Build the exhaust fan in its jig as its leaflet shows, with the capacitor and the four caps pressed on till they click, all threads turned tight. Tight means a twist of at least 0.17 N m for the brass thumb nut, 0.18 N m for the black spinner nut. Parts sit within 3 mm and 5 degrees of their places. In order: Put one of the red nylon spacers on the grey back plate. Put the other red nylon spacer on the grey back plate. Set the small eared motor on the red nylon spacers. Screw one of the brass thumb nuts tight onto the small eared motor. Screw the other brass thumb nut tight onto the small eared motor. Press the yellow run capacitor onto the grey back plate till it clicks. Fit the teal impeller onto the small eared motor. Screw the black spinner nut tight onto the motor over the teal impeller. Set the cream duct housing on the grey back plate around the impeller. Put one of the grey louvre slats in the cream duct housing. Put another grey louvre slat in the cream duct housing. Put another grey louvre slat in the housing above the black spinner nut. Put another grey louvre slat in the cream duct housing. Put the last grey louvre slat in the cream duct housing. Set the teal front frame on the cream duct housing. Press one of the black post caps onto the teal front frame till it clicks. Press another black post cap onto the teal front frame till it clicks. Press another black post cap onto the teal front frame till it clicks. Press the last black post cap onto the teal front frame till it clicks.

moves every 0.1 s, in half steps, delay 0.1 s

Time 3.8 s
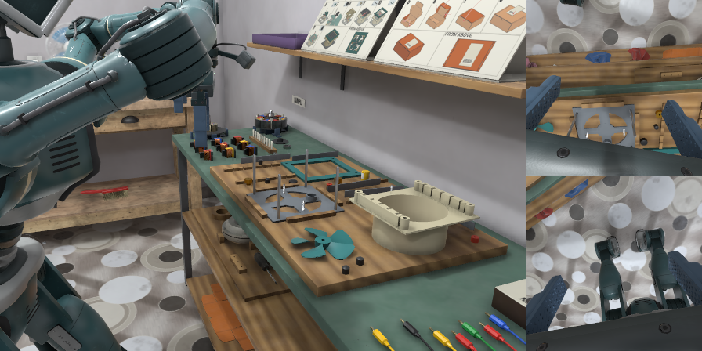C519 R472557462500600501508501400110e472514388 L447558542499600500493500600110e382517575

hold
R500506500 L500506500
R500520500e500518500 L500520500e500518500
R500532500e500534500 L500532500e500534500
R500534500e499538502 L500534500e498538499
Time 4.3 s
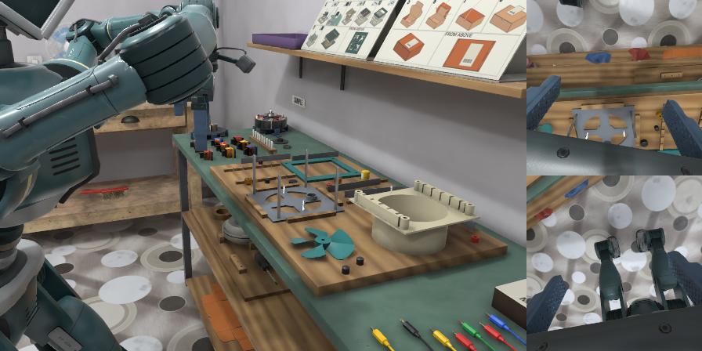C519 R472560462500600501508501400110e472515388 L447561542499600500493500600110e382519575

R500524500e499526502 L500524500e500526500
hold
hold
hold
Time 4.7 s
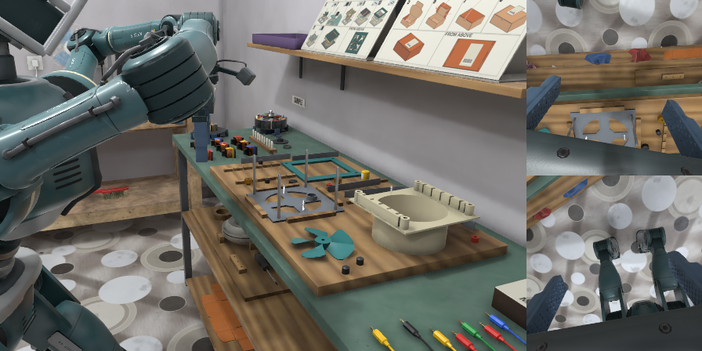C519 R472564462500600501508501400110e472521388 L447565542499600500493500600110e382525575

hold
hold
R498500477
R495500452
R493498421
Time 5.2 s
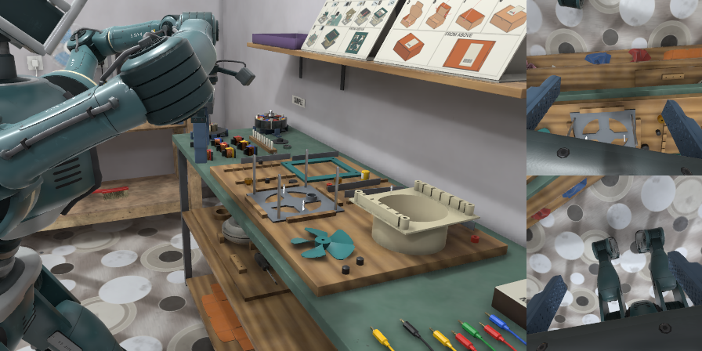C519 R472564459500600501508501400110e472521387 L447565542499600500493500600110e382525575

R491498401
R491500391
R491500389e470516392
R489500387e460516394
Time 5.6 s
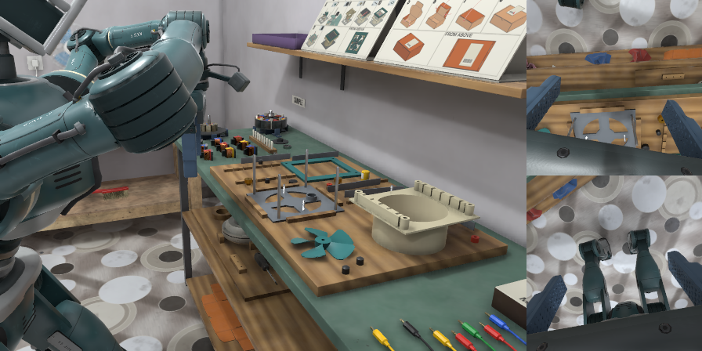C519 R470564439500600501508501400110e470523368 L447565542499600500493500600110e382525575

R489498387e453522396
R491498389e448528403
R491500389e440530406
R489500387e432534410
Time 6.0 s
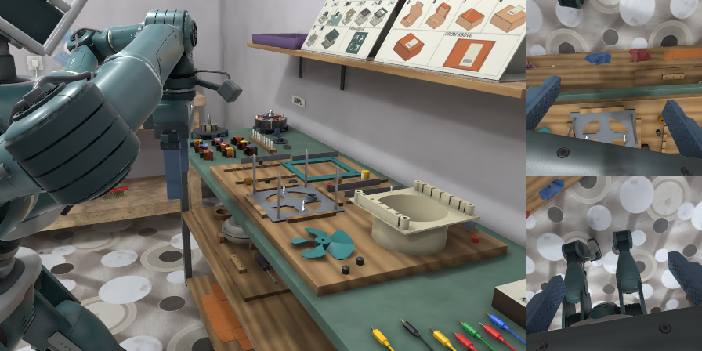C519 R468563415500600501508501400110e460528346 L447565542499600500493500600110e382525575

R490498390e425534418
R490498399
R492500410
R495500431
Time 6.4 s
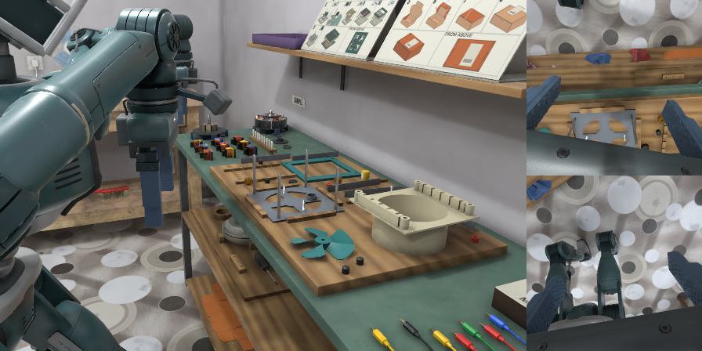C519 R466563393500600501508501400110e445535328 L447565542499600500493500600110e382525575

R499500455
R499500479
hold
hold
